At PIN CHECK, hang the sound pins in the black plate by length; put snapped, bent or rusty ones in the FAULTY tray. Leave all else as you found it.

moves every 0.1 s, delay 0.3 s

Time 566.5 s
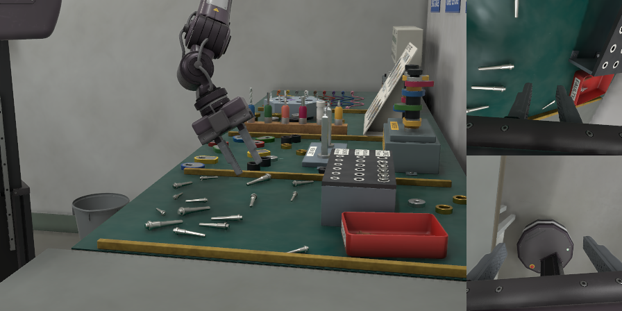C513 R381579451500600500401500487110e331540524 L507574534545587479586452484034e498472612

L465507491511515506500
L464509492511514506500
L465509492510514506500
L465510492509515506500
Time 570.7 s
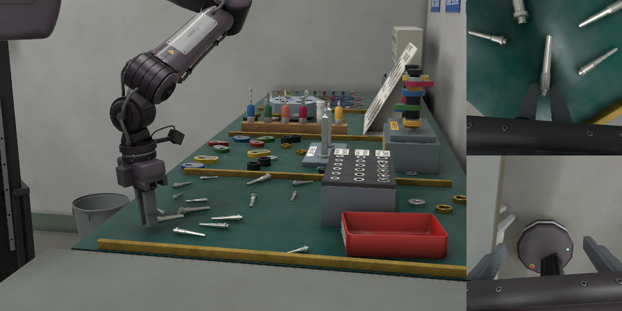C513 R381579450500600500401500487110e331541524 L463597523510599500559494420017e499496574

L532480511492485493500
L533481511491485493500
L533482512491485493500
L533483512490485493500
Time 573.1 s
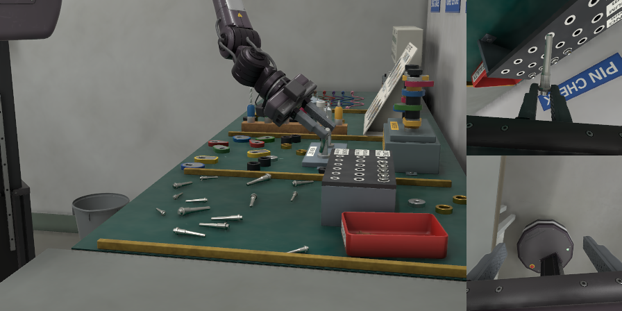C513 R381579451500600500401500487110e331541524 L557558552574555461565457563017e490459626

L535494513483493498500
L535495512483494498500
L533498512482494498500
L528501511483494498500
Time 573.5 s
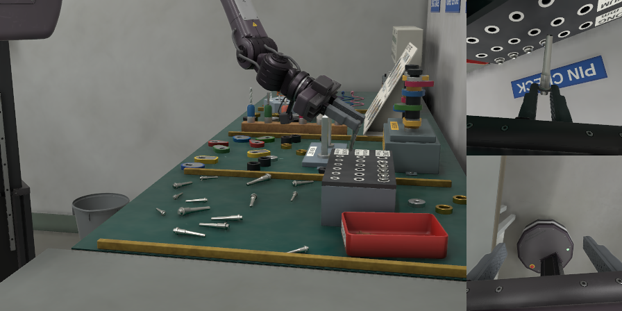C513 R381579451500600500401500487110e331541524 L571556557580544458556472578017e491462624

L519504507485495498500
L509506504489497499500
L502504501494499499500
hold
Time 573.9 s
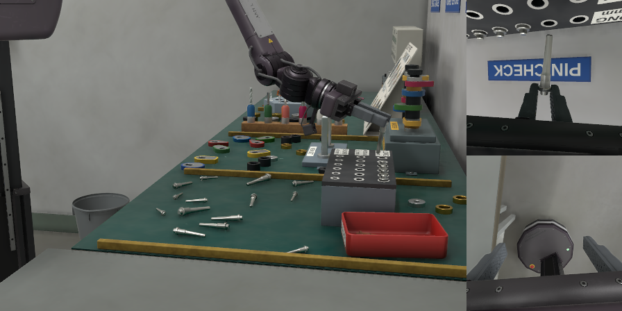C513 R381579451500600500401500487110e331541524 L585556561584530455549493587017e495469618

hold
L498498501
hold
hold
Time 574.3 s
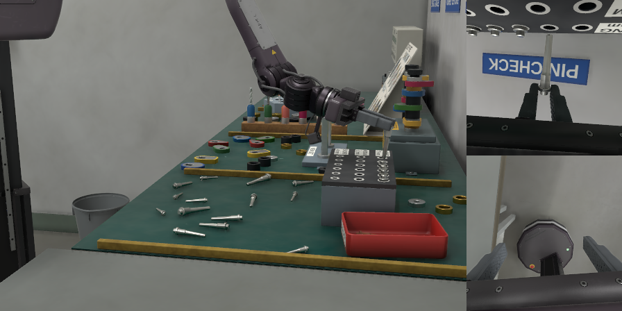C513 R381579451500600500401500487110e331541524 L587558562585526454547499588017e497474614

L498502500
L497506500
L497510500
L497513501
L496515502
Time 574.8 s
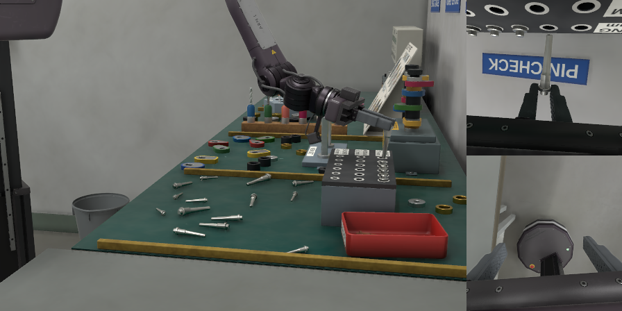C513 R381579451500600500401500487110e331541524 L587558562585526454547499588017e497474614

L496516502
L496517501
L496516501e502514487
L497515502500499500500
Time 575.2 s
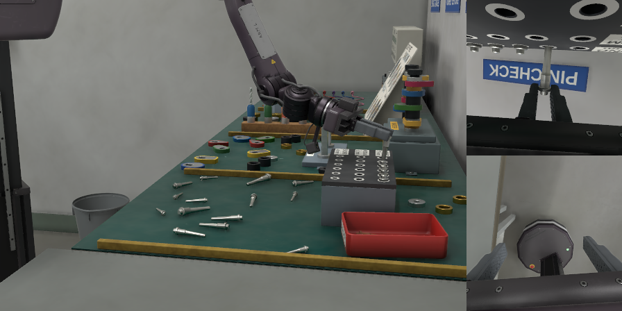C513 R381579451500600500401500487110e331541524 L586564562585526454547499588017e498478611

L498512501
L497510501
L498506501500500500510
L498505501500500501508
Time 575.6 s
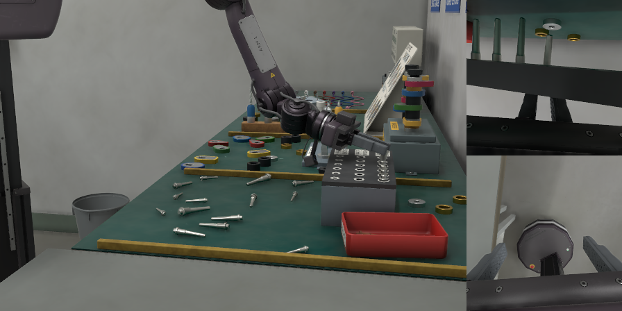C513 R381579451500600500401500487110e331540524 L586572563585526455547499588017e498484606

hold
hold
hold
hold
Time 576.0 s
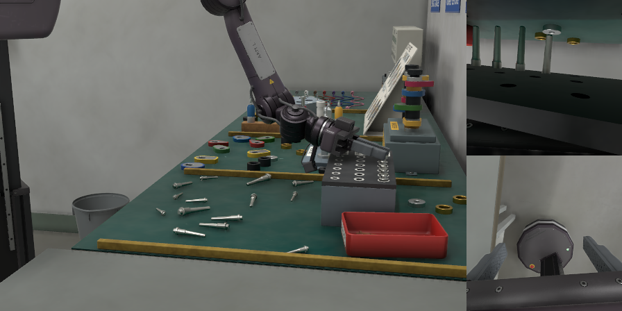C513 R381579451500600500401500487110e331540524 L585574563586524455547500588018e498488604

hold
hold
hold
hold
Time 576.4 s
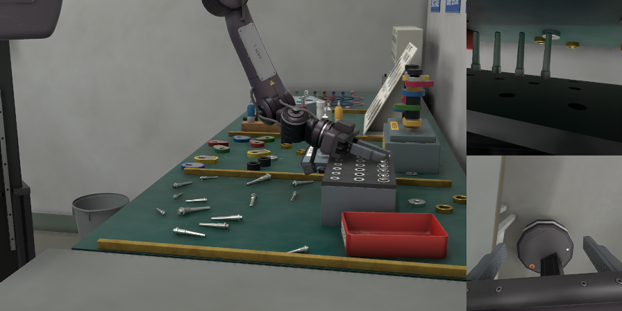C513 R381579451500600500401500487110e331540524 L585576563585526455547500588025e498488605

L498494501505501501500
L496488503510503501500
L490485506514504502500
L484486509516505503509
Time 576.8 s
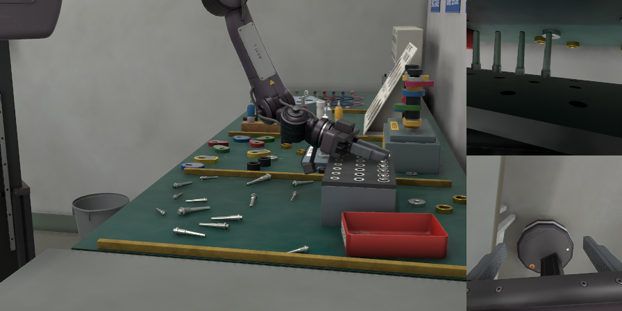C513 R381579451500600500401500487110e331540524 L585575563585527455547499588025e498488605

L481488511517506503500
L479492513517507502500
L479496514516507503500
L480498514516507503500
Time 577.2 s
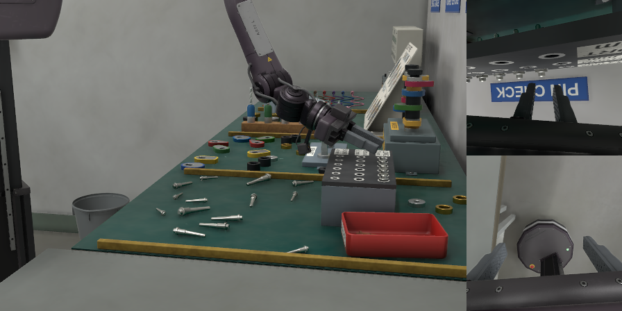C513 R381579451500600500401500487110e331540524 L581570566581539457553482583025e497475613

L479499513516508503500
L478500514516509504500
L479501514516509504500
L479502514515509504500
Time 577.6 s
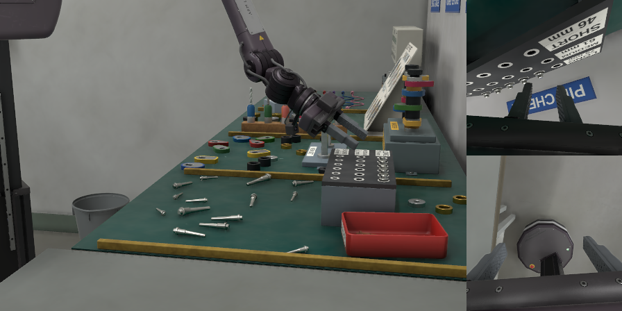C513 R381579451500600500401500487110e331540524 L572568572575553460562464570034e493465622

L479503514515510504500
L479504514514510504500e491492509
L479504514514510504500e492491507
L479504513514511504500e495489503
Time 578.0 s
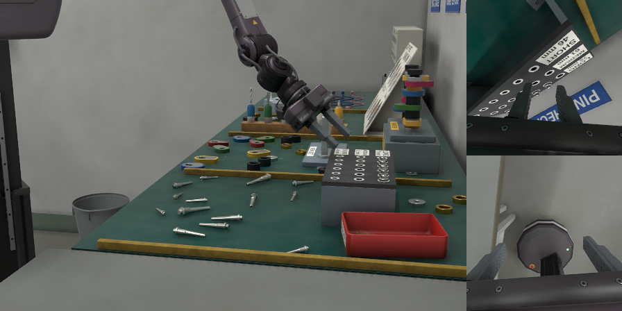C513 R381579451500600500401500487110e331540524 L563569578566567465573454550034e489458627

L479505514513512505500e496491502
L479505513512512505500
L479506513513512505500
L479506513512512505500
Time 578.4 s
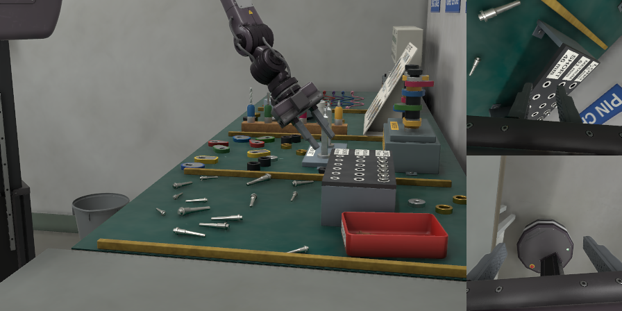C513 R381579451500600500401500487110e331541524 L554572584556577470583450526034e485453630

L479507514512513506500
L480507514511513506500
L480507513510513506500
L480508513510514506500
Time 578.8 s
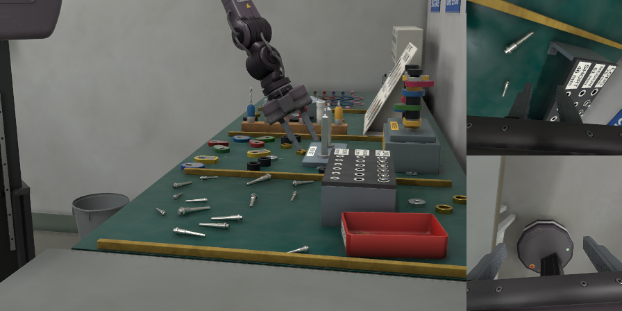C513 R381579451500600500401500487110e331541524 L545575590544586476589454501034e484449630

L480509513510514507500
L480509513510514507500
L480509513509514507500
L480510512508514507500
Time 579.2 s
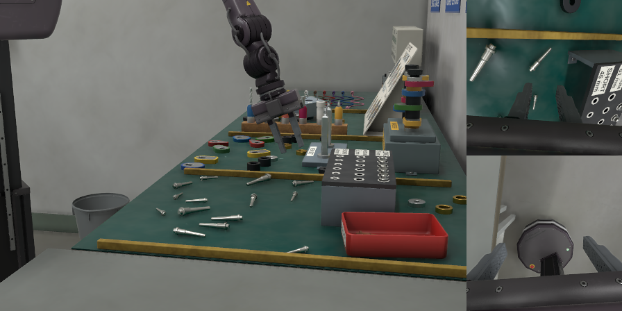C513 R381579451500600500401500487110e331541524 L536579597529594484590467472034e485447629

L481511512507515508500
L482512512507515508500
L483514511507514508500
L485515510506514508500
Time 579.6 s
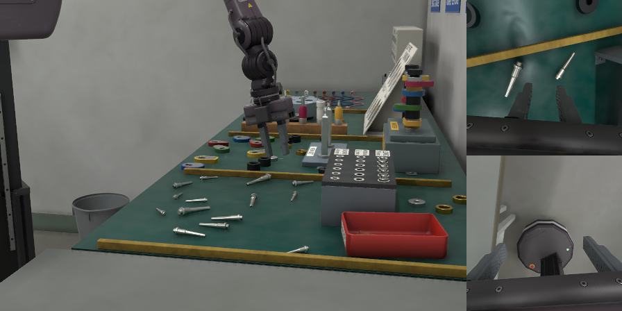C513 R381579451500600500401500487110e331541524 L528584602516598491584482449034e487448627

L489514507505513507500
L493512504504510505500
L496506501502505503500
hold
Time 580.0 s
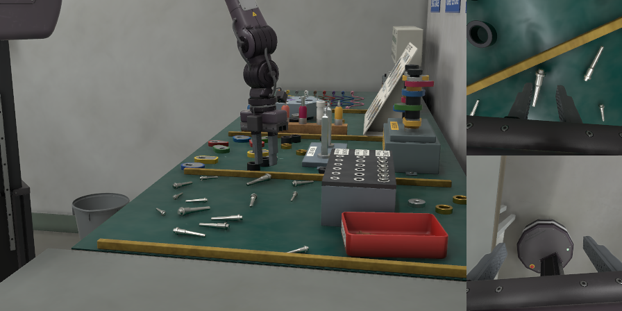C513 R381579451500600500401500487110e331541524 L522590606504600498573496432034e490452624

hold
L499505500500501500500
L499511500
L499514500500501500500
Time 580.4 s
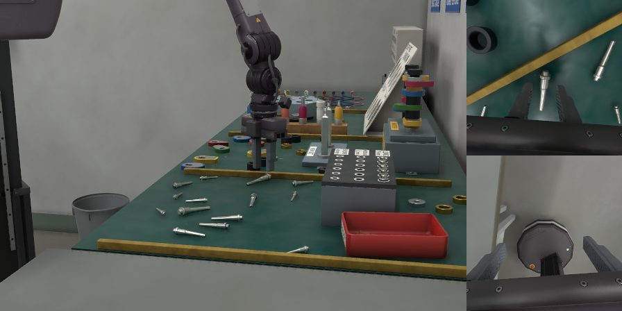C513 R381579451500600500401500487110e331541524 L521593607500600500569500427034e491455623

L499513501
L499509501
L498506500
hold
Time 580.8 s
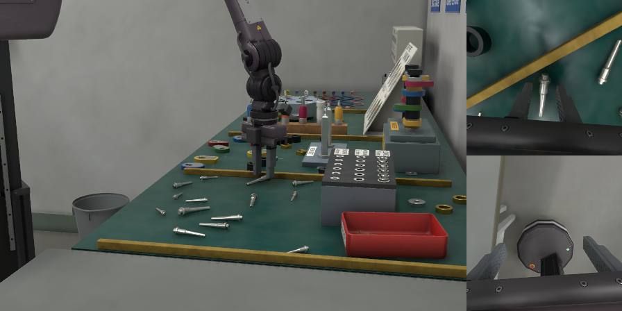C513 R381579451500600500401500487110e331541524 L521598606500600500568500426034e493459622

hold
L499499500500500500466
hold
L499499500
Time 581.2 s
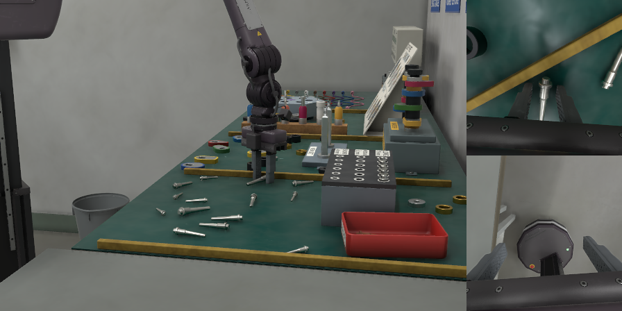C513 R381579451500600500401500487110e331541524 L521600607500600500568500426034e494461621

hold
hold
hold
hold
hold
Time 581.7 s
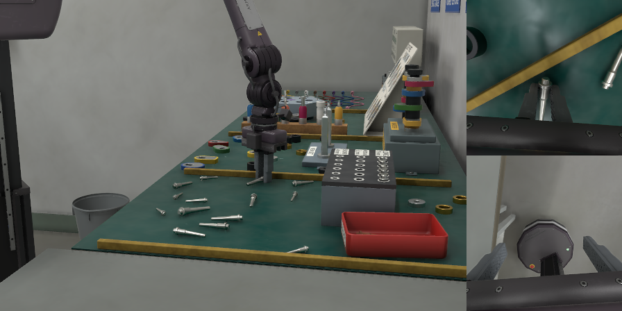C513 R381579451500600500401500487110e331541524 L521600607499600500568501426012e494461621

L498494499500499499500
L496488497500497499500
L494484494500497500500
L492483492499497500500
L492487492500496500500
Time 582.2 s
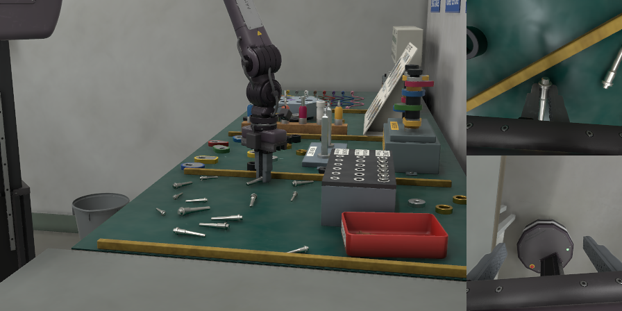C513 R381579451500600500401500487110e331541524 L521599606500600500569500427012e493459621

L493492493500497500500
L496496496500498500500
hold
hold
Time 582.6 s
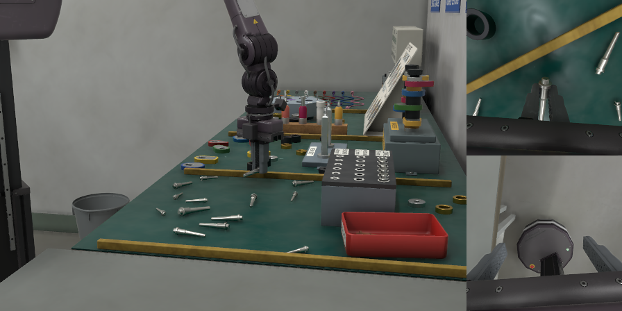C513 R381579451500600500401500487110e331541524 L518593603500600500572500431012e491455623

L498499500
L498499500
L498502500
L498506500
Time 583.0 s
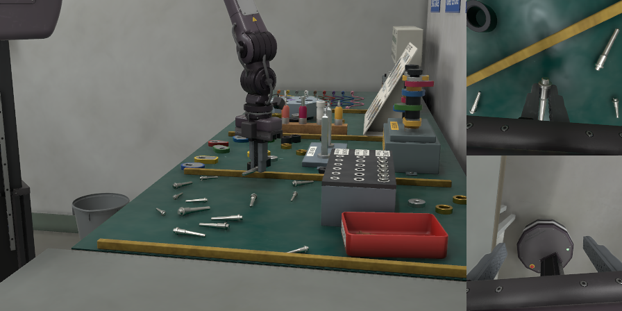C513 R381579451500600500401500487110e331541524 L518593602500600500573500432012e491455623

L499508500
L499509501
L498509501
L499509501
L499507500
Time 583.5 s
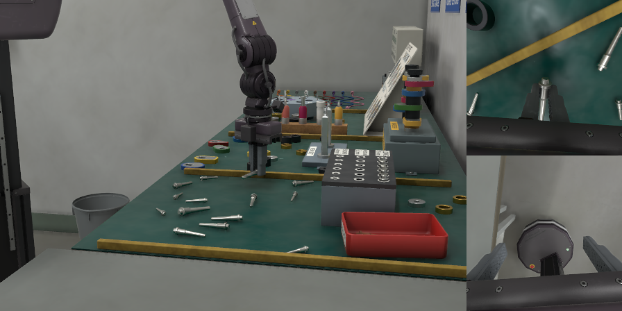C513 R381579451500600500401500487110e331541524 L518596602500600500573500432012e492458622

L499505500500500500513
hold
hold
L498499500
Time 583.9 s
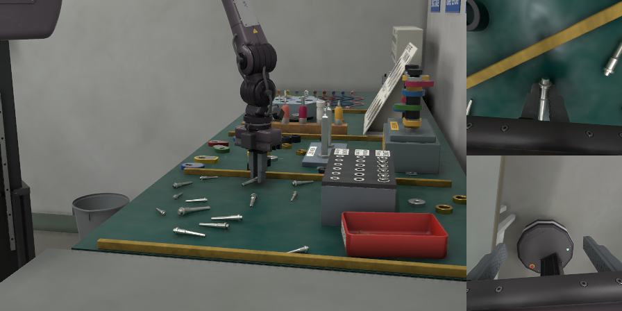C513 R381579451500600500401500487110e331541524 L518600602500600500573500432012e494461621

hold
hold
hold
hold
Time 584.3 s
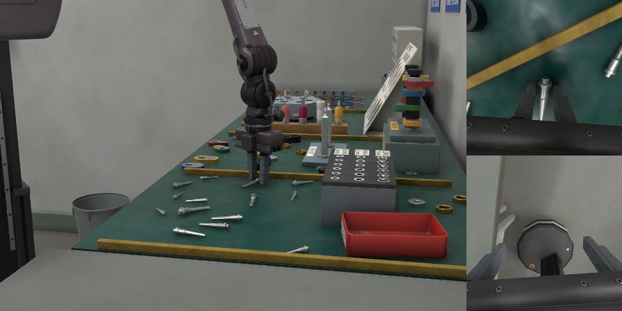C513 R381579451500600500401500487110e331541524 L518600602500600500573500432025e494461621

L500494501496500503500
L501488502493500507500
L504484506492500508500
L506483509491500507509
L506486509491500507500
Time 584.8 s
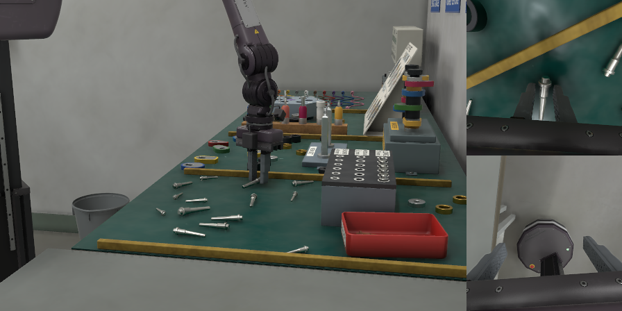C513 R381579451500600500401500487110e331541524 L518599602496600496573500432025e493460621

L505491507492500507500
L502496504495500505500
hold
hold
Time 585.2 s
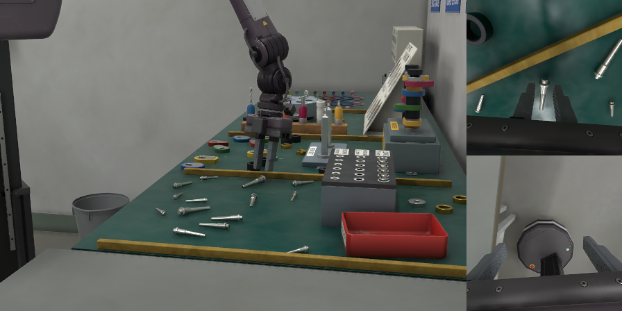C513 R381579451500600500401500487110e331541524 L521592606484597482573500432034e492458622

hold
hold
hold
hold
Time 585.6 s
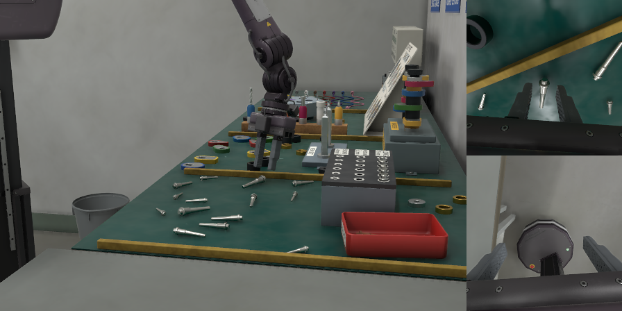C513 R381579451500600500401500487110e332541524 L522592606482596481573500432034e493458622

L499505500
L498511499
L497514498
L497513499
L497510500
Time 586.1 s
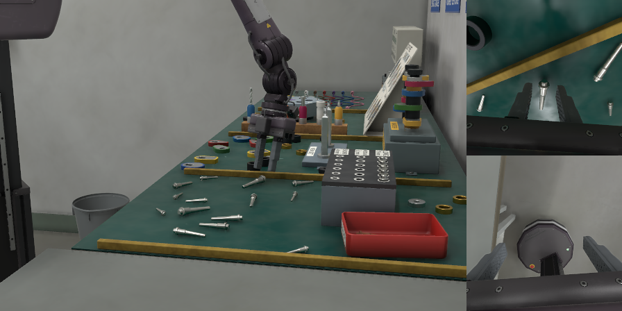C513 R381579451500600500401500487110e331541524 L522595606482596481573500432034e493460621

L498506500
L498502500
hold
L499499500500500500466
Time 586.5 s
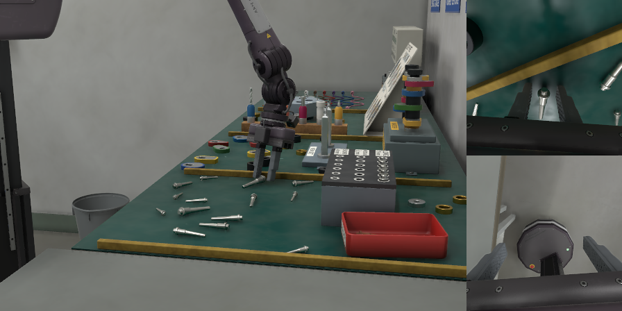C513 R381579451500600500401500487110e331541524 L521599605482596481573500432034e494464620

L499499500
hold
hold
hold
hold
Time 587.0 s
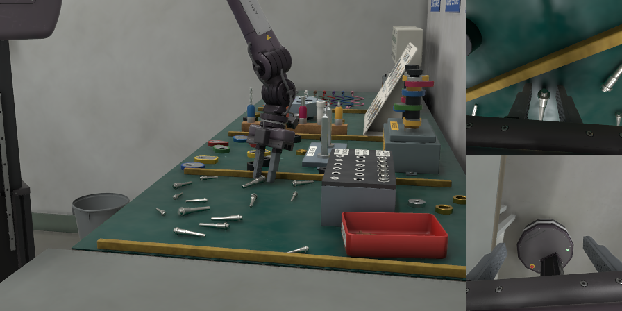C513 R381579451500600500401500487110e331541524 L521600605482596481573500432026e494464620

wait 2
L499493500503501495500
L501487499506501491500
L506480497508502488500
L512474495509502486500e490479510
